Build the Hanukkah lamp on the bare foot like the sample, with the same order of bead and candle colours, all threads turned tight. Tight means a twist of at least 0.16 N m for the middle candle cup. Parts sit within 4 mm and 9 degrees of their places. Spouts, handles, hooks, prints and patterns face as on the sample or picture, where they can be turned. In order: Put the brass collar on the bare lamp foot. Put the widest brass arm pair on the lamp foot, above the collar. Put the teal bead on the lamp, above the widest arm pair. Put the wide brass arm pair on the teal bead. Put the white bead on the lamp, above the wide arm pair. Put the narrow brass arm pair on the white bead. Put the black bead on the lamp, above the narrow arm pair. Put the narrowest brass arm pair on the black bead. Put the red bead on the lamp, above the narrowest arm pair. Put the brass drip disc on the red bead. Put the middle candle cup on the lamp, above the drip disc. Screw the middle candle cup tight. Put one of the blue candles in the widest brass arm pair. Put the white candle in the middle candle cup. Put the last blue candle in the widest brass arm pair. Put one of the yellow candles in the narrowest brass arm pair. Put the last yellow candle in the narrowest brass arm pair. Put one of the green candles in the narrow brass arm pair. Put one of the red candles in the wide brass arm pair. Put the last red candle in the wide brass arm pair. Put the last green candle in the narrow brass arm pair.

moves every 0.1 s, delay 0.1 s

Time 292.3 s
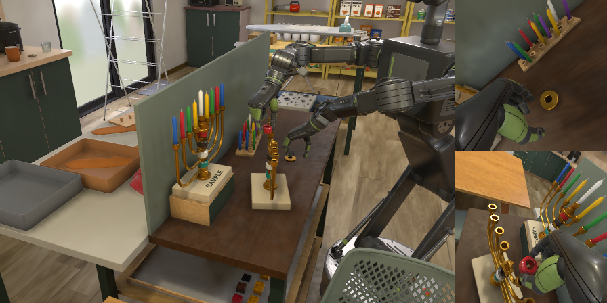C527 R527616534509599487422499438016t515525624i516567625m507545563r490543556l478542551e565580628 L563664581500600500593500464052t515496626i518407627m505452601r488451605l475445602e613582508

Li497488497m501505477r502510465l504516459
Lm500502491r500501480l501504475
Lm500500495
Lr500499496l500500498
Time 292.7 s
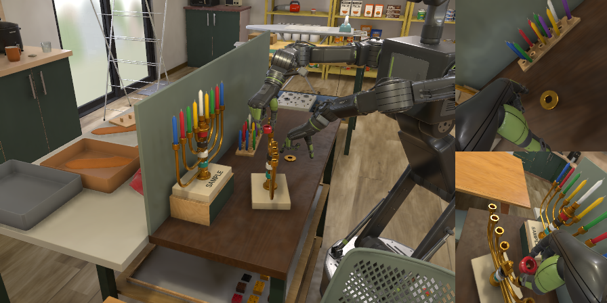C527 R527616534509599487422499438016t515525624i516567625m507545563r490543556l478542551e565580628 L563664581500600500593500464071t515511623i515394624m506457578r490460569l479461563e613582508

R505499495 L500499503t500485501i499511502l500500497
R511500487 L498501508t500484500
R514503485 L496503514t500486497i500513500e497513512
R511507489 L493505518t500491491i500510493e498522514
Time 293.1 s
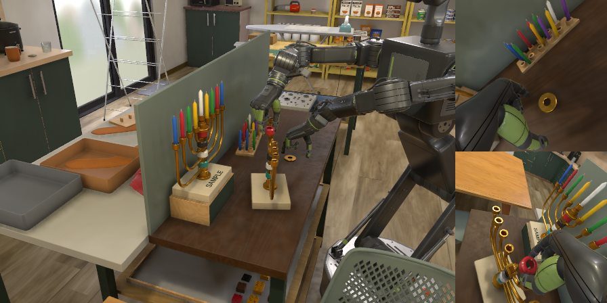C527 R530617530509599487422499438016t515525624i516567625m507545563r490543556l478542551e565580626 L562665584500600500593500464052t515497624i515405626m506456575r490460566l479461560e613583510

R506510494 L493511518500500500500t500496494i500510488e499526515
R503513498 L496518513t500498495i500504492e501530512
R502509499 L498517507t500496492i500503492e504526505
R502508500 L500514502t500495497i500502500m500500499l500500499e504521503
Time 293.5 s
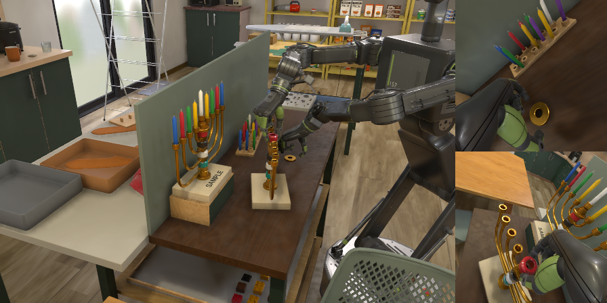C527 R531622528509599487422499438016t515525624i516567625m507545563r490543556l478542551e566581624 L560671590500600500593500464039t515491616i515417615m506456575r490460566l479461560e612593516

R502510499 L501508500t500489497i501510499m500500497r500500498l500499498e504514500
R502514500 Lt500497499i501503499m500501500r500500499l500500499
R502514500 Lt500493498i501507497m500500498r500500498l500500498
R501511500 Lt501490497i502509496m500500497r500500497l501500497
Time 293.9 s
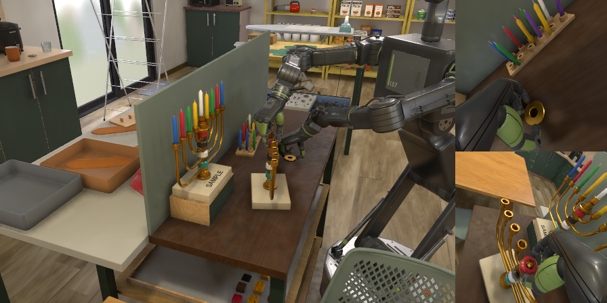C527 R531628528509599487422499438016t515525624i516567625m507545563r490543556l478542551e566584624 L559674590500600500593500464026t515482611i516424612m506457573r490460565l478461558e614600516

R501506500 Lt501491498m500500497
Lt500509500i499491500m500500503r500500502l500500502
Lt499513500i498488501r500500502l500500502
Lr500500502
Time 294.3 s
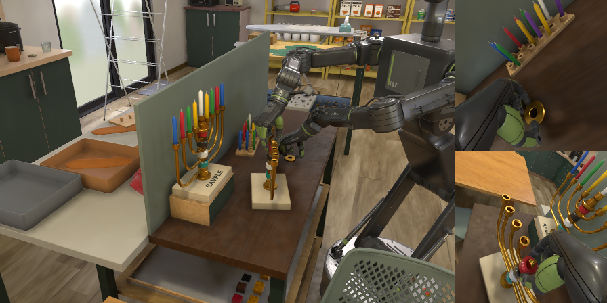C527 R531629528509599487422499438016t516525624i516567625m507545563r490543556l478542551e566585624 L559674591500600500593500464024t516480610i516425611m506457573r490460564l479461558e614599516

Lr500500502l500500502
L501500500t500501500
L500502500e501507502
L500504500e503511501
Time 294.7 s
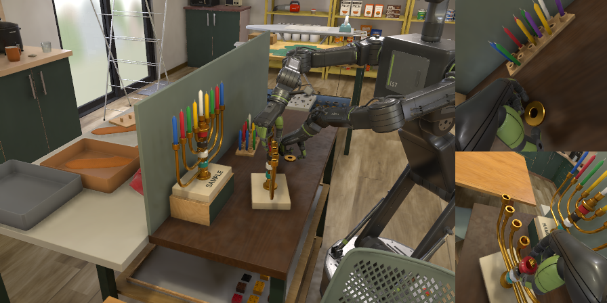C527 R531629528509599487422499438016t516525624i516567625m507545563r490543556l478542551e566585624 L559674591500600500593500464034t515487610i515420611m506456574r490460566l478461560e614600516

L501504499e503512501
L501504499e504511500
L501504499e504511500
L501503499e503509500
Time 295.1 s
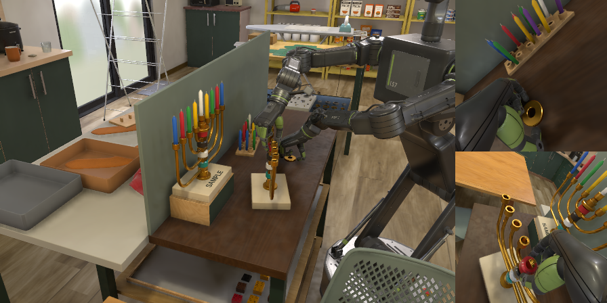C527 R531629528509599487422499438016t516525624i516567625m507545563r490543556l478542551e566585624 L559676591500600500593500464034t515487610i515420611m506456574r490460566l478461560e615604517

R501499500 L501499500e500499500
hold
R501499500 L501499500
hold
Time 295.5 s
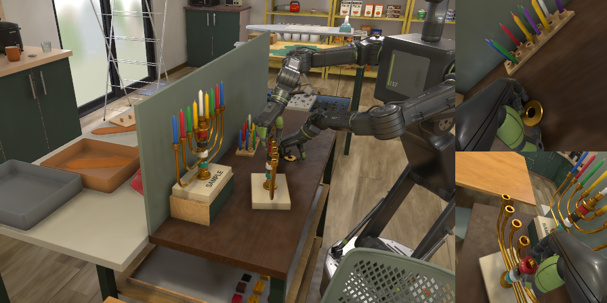C527 R531629528509599487422499438016t516525624i516567625m507545563r490543556l478542551e566585624 L559676591500600500593500464034t515487609i515420610m506456574r490460566l478461560e616605517

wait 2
Rt501512497i502487496 L501500499t501495497i501506497
Rt500504499i500495499 L501501499t501494499i500501500e503508500
Rt500499500i500501500 Lt500496500i500503499m500500498r500500498l501500499
Rt500497500i500503500 Lt500495499i501505498m500500497r500500497l501500497
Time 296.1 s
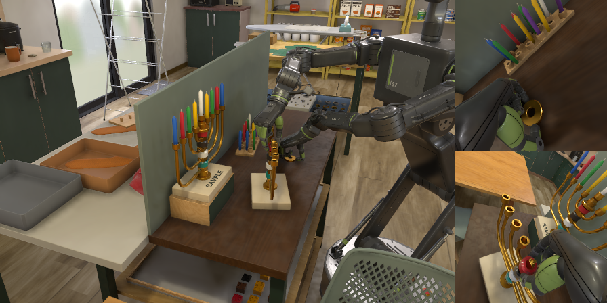C527 R531629528509599487422499438017t516524624i515568625m507545563r490543556l478542551e566585624 L559677591500600500593500464028t516483608i516423609m506456574r490460566l478461560e616606516

Rt500496500i500505500 Lt500495499i501506498m500500497r500500497
Rt500492500i500509500m500499505r500498504l500498503 Lm500500497r500500497l501500497
Rt500494500i500507500m500499506r500499504l500499503 Lt501492497i501508497m500500497r500500497
Rt500497500i500503500m499500506r500498507l501498505 Lm500500497r500500497l501500498
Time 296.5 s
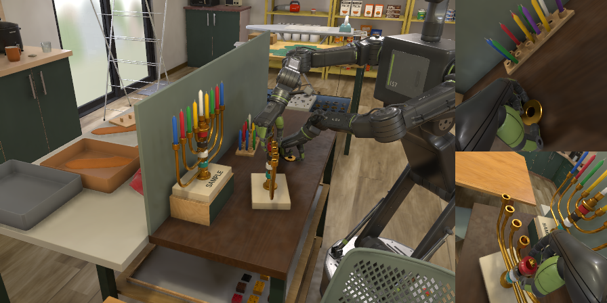C527 R531630528509599487422499438027t515518625i515575625m507544566r490542558l478541552e566585624 L559677591500600500593500464026t515481608i516424608m506456570r490460562l479461556e616607516

Rm499500506l501499503 Lm500500497r500500497l500500498
Rm500500505r500501503 Lm500500497l500500498
R501497500t500502500m500500504r500500503l500499504 L501497500m500500497r500499497l500500498
R500488501t500507499i500495499m500500501r500500502l500500503 L502488499e501500496
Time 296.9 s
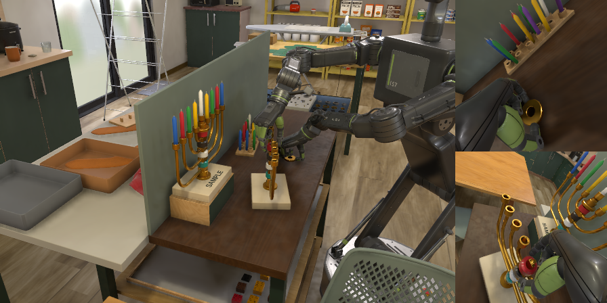C527 R531629528509599487422499438029t515517624i516577625m506544573r490541564l478539557e566585624 L559677591500600500593500464025t516481607i516425608m506456566r491460559l479461553e616607516

R500477504t500501500i499500500m500500501r500499502 L502476495m500500497l500499498e502498491
R502468513t500504500i500495500m500499500r500499500 L502465485e502489481
R503463523t500498500i500501500m500500501 L502458476i501507498m500499498r499499499l500499499
R505463531 L503458470
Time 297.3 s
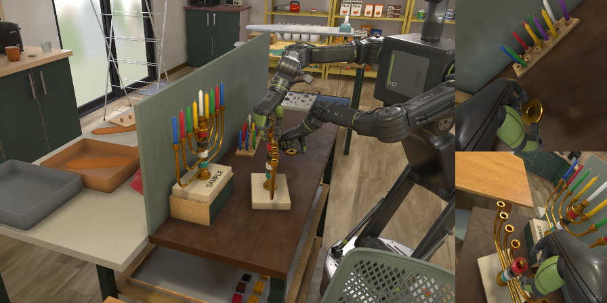C527 R531617534509599487422499438023t515520624i515573625m506543574r490540566l478540559e565579630 L559664585499600500593501464025t516481607i516425608m506456563r490459557l479460552e617602509

R506463536r500500501 L503460467
R507467540 L503462464r500499499l500499499
R507472541 L503463463e512475469
R508478544 L502463463e513474471
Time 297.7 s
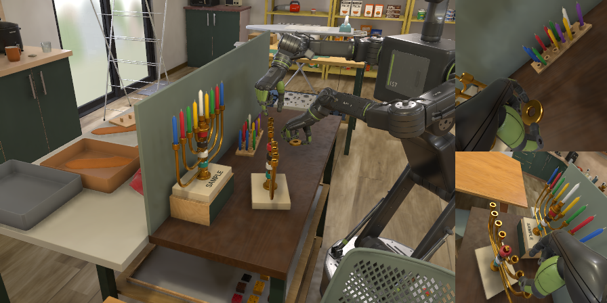C527 R533605549509599487422498438026t515518624i515575625m506544575r490540566l478540559e565575642 L560649572499600500593501464025t516481607i516425608m506455562r490458556l478459551e620595498

R508483546 L500464463e515477473
R508491549 L497465461e515479477
R508495550 L493467461e515482480
R508495550 L488469460e513485484
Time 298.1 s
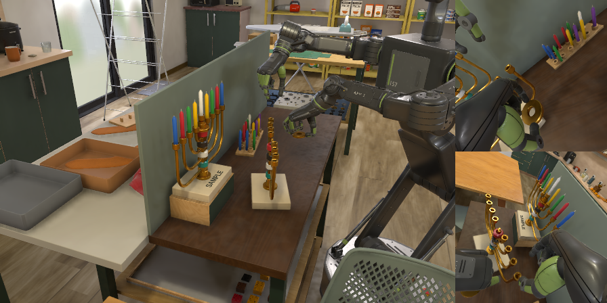C527 R536599569508599487422498438026t515518624i515575625m506544575r490540566l478540559e568573660 L559634555499600500593501464025t516480607i516425608m506455562r490458556l478459551e627585486

R508491549 L484472460e510486488
R508486548 L478476461e506489493
R508483547 L474479462e501494498
R507481546 L469483463500500501500e495497504
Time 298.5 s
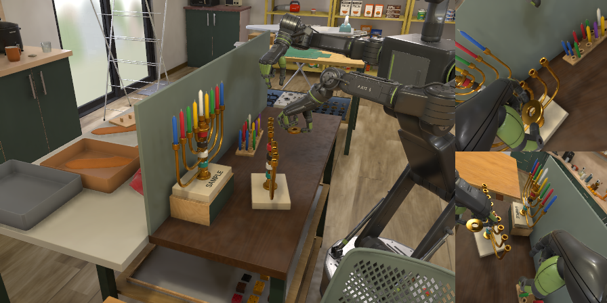C527 R540594593508599487422498438026t515518624i515575625m506544575r490540566l478540559e579573682 L549622537499600500593501463025t516480607i516425608m506455562r490458556l478459551e631578480

R506482543 L466488464e490499509
R505485534 L465493467e486500515
R504489524 L467496469e484502518
R503493512 L476503477e487504516
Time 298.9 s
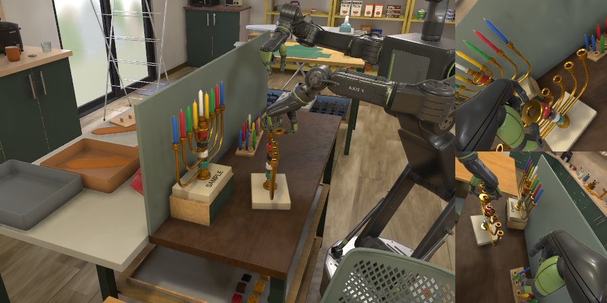C527 R541589607508599487422498438026t515518624i515575625m506544575r490540566l478540559e586573691 L535619524499600500593501463025t516480607i516425608m506455562r490458556l478459551e628578484

L487510486e493505510
L496507494500500501500e496505505
L501502497e498503502
hold
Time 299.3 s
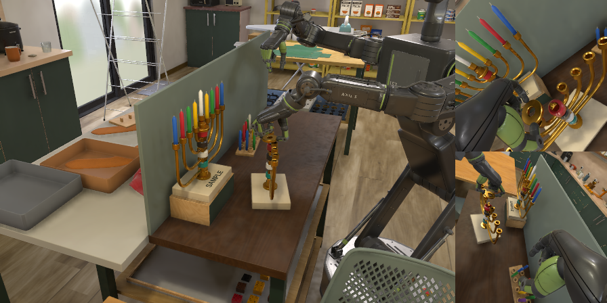C527 R542588609509599487422499438026t515518624i515575625m506544575r490540566l478540559e588573692 L529622519499600501593501463025t516480607i516425608m506455562r490458556l478459551e624580488

hold
L505499509500500503500
L508499517501500505500
L510502519502500505500
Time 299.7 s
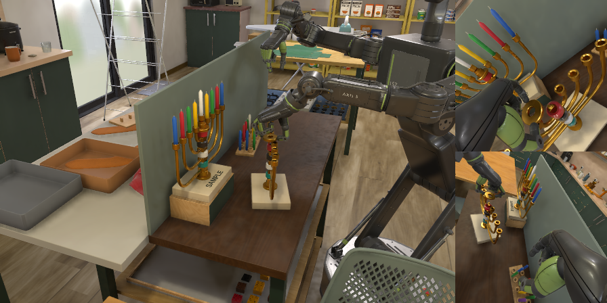C527 R542588609509599487422499438026t515518624i515575625m506544575r490540566l478540559e588573692 L530622523495600501593505463025t516480607i516425608m506455562r490458556l478459551e626580486

L509504516502500504500
L506507510501500503500
L503508503
L501509500
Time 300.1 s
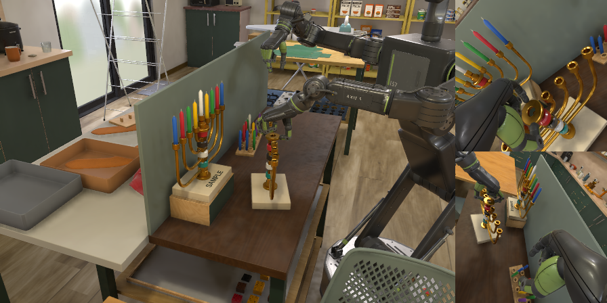C527 R542588609509599487422499438026t515518624i515575625m506544575r490540566l478540559e588573692 L532625527491600502593510463025t516480607i516425608m506455562r490458556l478459551e627582485

L501508499
L502507500
L502506500
L502504499
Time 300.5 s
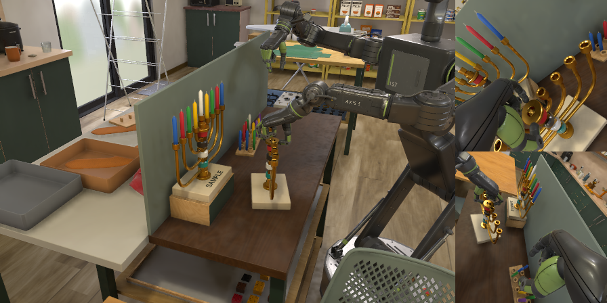C527 R542588609509599487422499438026t515518624i515575625m506544575r490540566l478540559e588573692 L532629527491600502593509463025t516480607i516425608m506455562r490458556l478459551e628584485

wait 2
Lt500497499i500504499
Lt500500501i500501500
Lt499502501i500498500
Lt499504503i499495502
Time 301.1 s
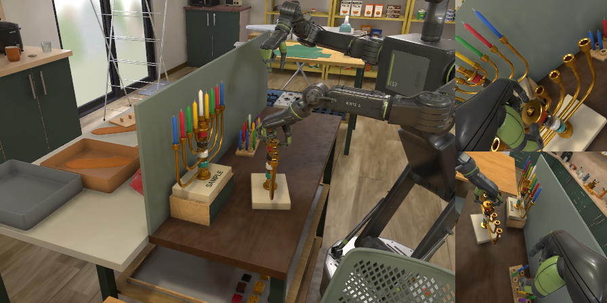C527 R542588609509599487422499438026t515518624i515575625m506544575r490540566l478540559e588573692 L532629527491600502593510463027t516482607i516424608m506455562r490458556l478459551e628585485

Lt499504503i499495503
Lm500501502r500501502l500501501
L501499500t500502500m500501506r500503503l501503503
Lm500502507r500501506l501502505
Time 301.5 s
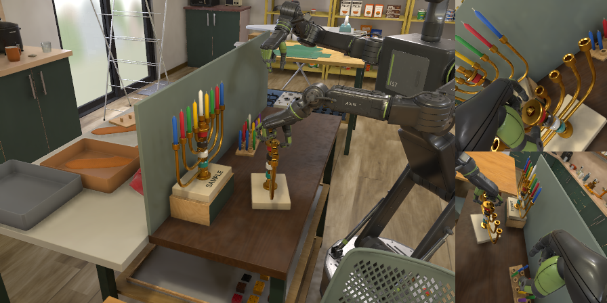C527 R542588609509599487422499438026t515518624i515575625m506544575r490540566l478540559e588573692 L532630527491600502593509463033t515486610i515420611m506456564r490459557l478459551e628585485

L502492500m500501507r500501504
L502480500501499500500t500501500m500500506r500500503
L501466498504496499500r500500502l500499503e499483500
L502456495509491498500r500500502e500479498
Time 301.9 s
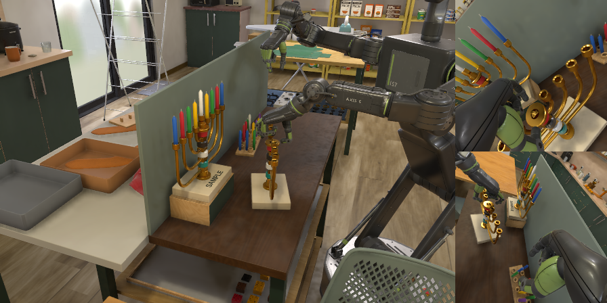C527 R542588609509599487422499438026t515518624i515575625m506544575r490540566l478540559e588573692 L532622527491600505594510466033t515487610i515419611m506457573r490460562l479461556e628581484

L503453491512487497500r500500502l500500503
L504457485513486497500r500500502
L505467475513486497500r500500502
L509481464513486497500
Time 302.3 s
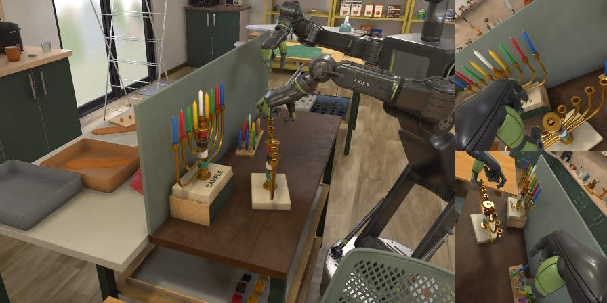C527 R542588609509599487422499438026t515518624i515575625m506544575r490540566l478540559e588573692 L533605521493597521599510487034t515487610i515419611m506457574r490460565l478461559e630575481

L516492462513485497500
L526499469513485497500e529504475
L536502482513486497500
R502498500500500500500 L545503496512487497500
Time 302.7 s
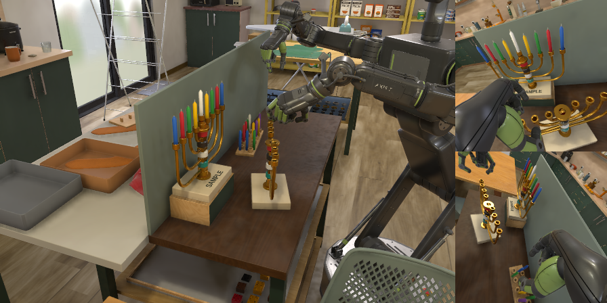C527 R542588609509599487422499438026t515518624i515575625m506544575r490540566l478540559e588573692 L541603510491593536599506508034t515487610i515419611m506457574r490460566l478461559e639576474

L541507504511488498500
L527512505508491498500
L513512503505495498500
L504506501
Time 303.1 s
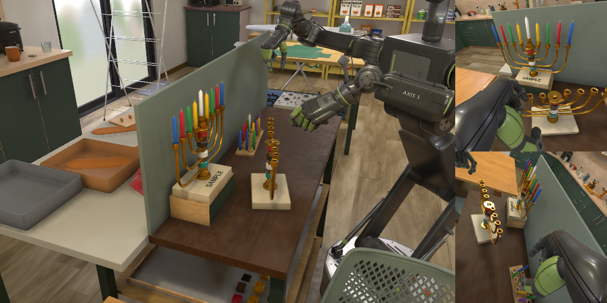C527 R542587609509599487422499438026t515518624i515575625m506544575r490540566l478540559e588573692 L555607511487587547597501524034t515487610i515419611m506457574r490460566l478461559e654579464

L501501500501500500500
hold
L502499500500500500500
hold
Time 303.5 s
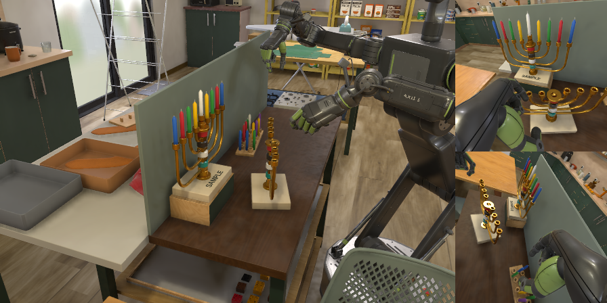C527 R542588609509599487422499438026t515518624i515575625m506544575r490540566l478540559e588573692 L555608511487587549597500525034t515487610i515419611m506457574r490460566l478461559e655580464

B499499500
B494495500
B488490499
B482485498
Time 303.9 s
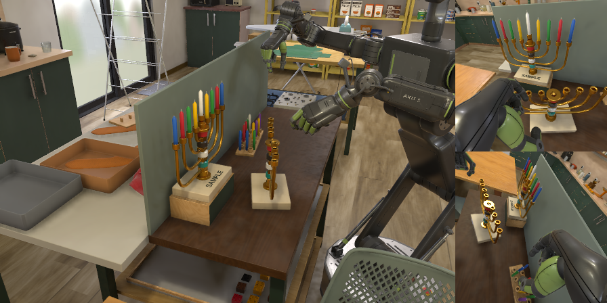C527 R543588611509599488422499438026t515518624i515575625m506544575r490540566l478540559e589573695 L556608513488586549597500525034t515487610i515419611m506457574r490460566l478461559e656580467

B476480498
L502497504 B470475498
B465470498
B460466497
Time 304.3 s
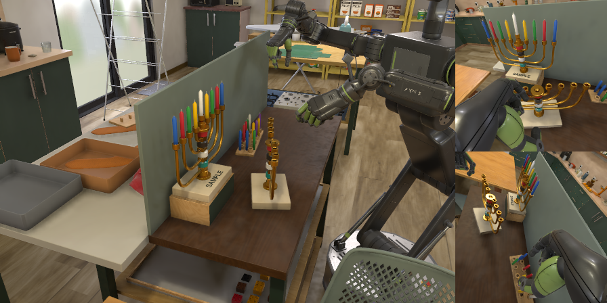C527 R550587625509599487421499438026t515518624i515575625m506544575r490540566l478540559e595573706 L562608526488587549597500524034t515487610i515419611m506457574r490460566l478461559e661580476

B456464497
B453461497
B451458497
B448456496
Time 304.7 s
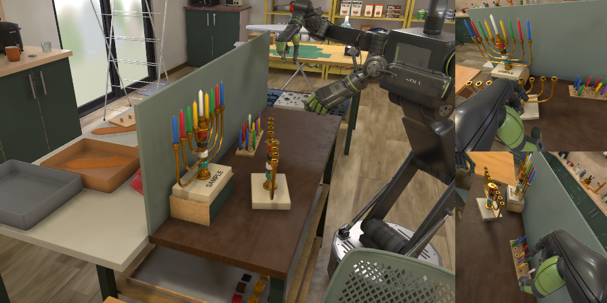C527 R561587649509599487421499439026t515518624i515575625m506544575r490540566l478540559e607573728 L573608550488587549597500524034t515487610i515419611m506457574r490460566l478461559e670580499

B446455496
B445454496
B446455496
B445455496
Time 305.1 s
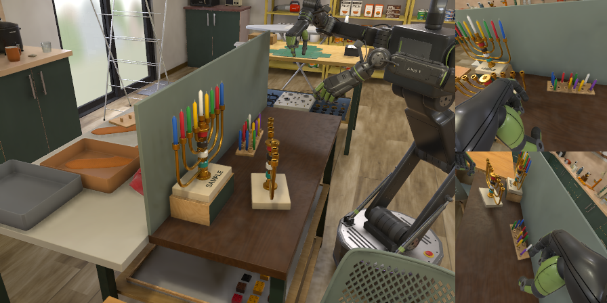C527 R577588681509599487420499440026t515518624i515575625m506544575r490540566l478540559e625573763 L588608583489587549597500522034t515487610i515419611m506457574r490460566l478461559e686580533

B447456496
B450458496
B453460497
B456463497
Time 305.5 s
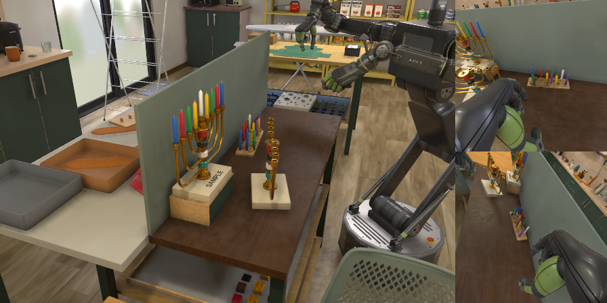C527 R591588708508599487419499441026t515518624i515575625m506544575r490540566l478540559e640573789 L600608610489587549598500521034t515487610i515419611m506457574r490460566l478461559e698580558

B460467497
B464470497
B469474498
B476479499
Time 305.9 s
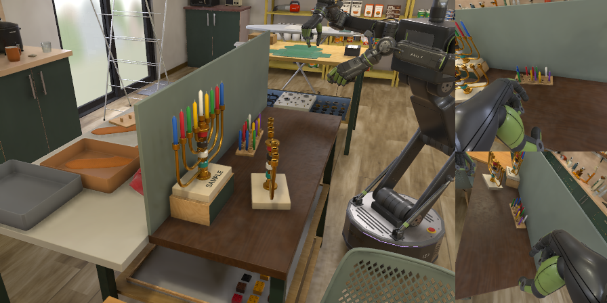C527 R600588725508599487419499441026t515518624i515575625m506544575r490540566l478540559e649573804 L609608627490587549598500521034t515487610i515419611m506457574r490460566l478461559e705580573

B482485499
B487489499
B493495499
hold
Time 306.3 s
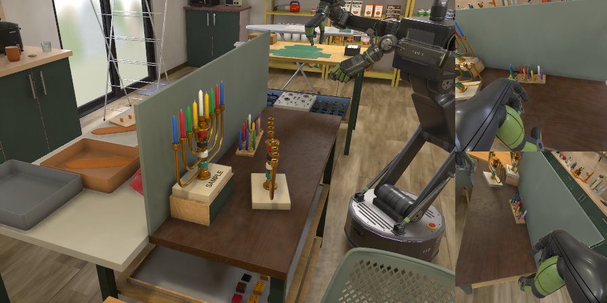C527 R605588734508599486419499442026t515518624i515575625m506544575r490540566l478540559e655573814 L614608636490587549598500520034t515487610i515419611m506457574r490460566l478461559e710580583

hold
hold
hold
hold
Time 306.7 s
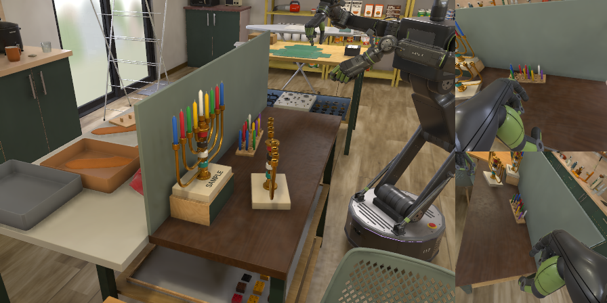C527 R605588733508599487419499442026t515518624i515575625m506544575r490540566l478540559e655573815 L613608635490587549598500520034t515487610i515419611m506457574r490460566l478461559e710580583

hold
hold
hold
hold
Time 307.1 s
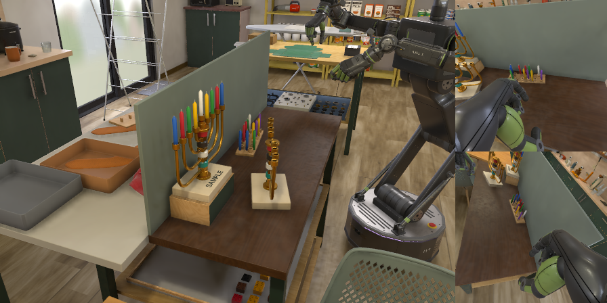C527 R605588734508599487419499442026t515518624i515575625m506544575r490540566l478540559e655573815 L614608635490587549598500520034t515487610i515419611m506457574r490460566l478461559e710580583

hold
B500498501
B499493502
B499487504
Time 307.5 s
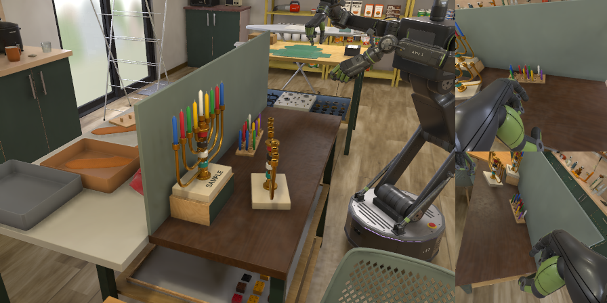C527 R605587734508599487419499441026t515518624i515575625m506544575r490540566l478540559e655573816 L613608635490586549598500520034t515487610i515419611m506457574r490460566l478461559e710580584

B498480507
B498473509
B497467511
B497462513
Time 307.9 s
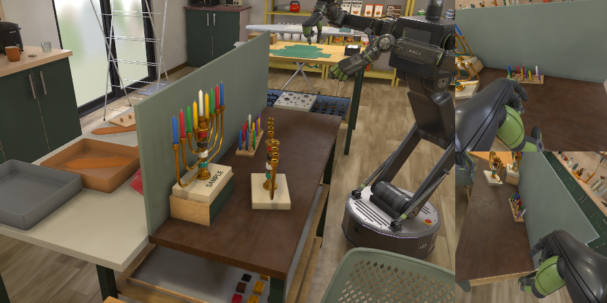C527 R601587741509599487420499439026t515518624i515575625m506544575r490540566l478540559e649573824 L612608643488586549597500523034t515487610i515419611m506457574r490460566l478461559e710580594

B497456515
B496452516
B496447517
B496444519
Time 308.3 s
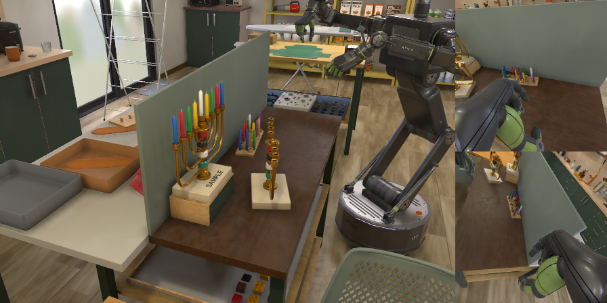C527 R594587754509599488423499436026t515518624i515575625m506544575r490540566l478540559e637573839 L610608657486586548596500528034t515487610i515419611m506457574r490460566l478461559e710580613

B496441520
B495438521
B495437521
B495437521
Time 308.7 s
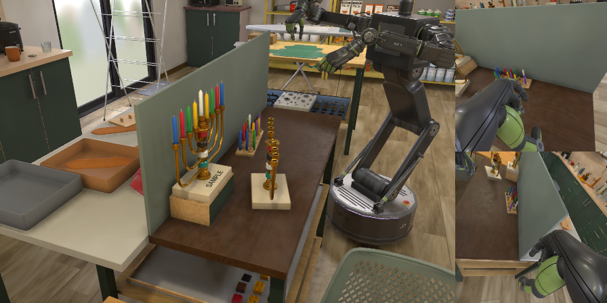C527 R585588769510599488427499432026t515518624i515575625m506544575r490540566l478540559e626573853 L606608672484587547594500533034t515487610i515419611m506457574r490460566l478461559e709580630

B495436521
B495436521
B496437521
B496439521
